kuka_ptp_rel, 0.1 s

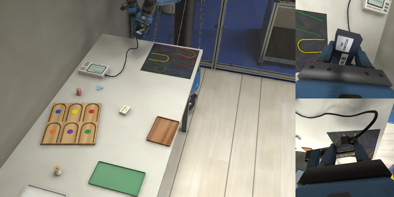R joints -23 12 89 18 -81 -87, 523 41 187, 20 41 -89, -91 -27 -33, 51. L joints -7 16 88 8 -85 -155, 600 118 201, 30 -18 -93, 25 -93 26, 59. Torso joints 845. Base. Camera 1992 1309 1311, -57 -46 -67, -62 78 -1

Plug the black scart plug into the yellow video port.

R: PTP_REL {A1 -0.28, A2 -0.07, A3 -0.06, A4 -0.09, A5 0.22, A6 0.21}
R: GRIP(41.1)
L: PTP_REL {A1 0.09, A2 0.39, A3 -0.37, A4 0.02, A5 0.00, A6 4.20}
L: GRIP(49.2)
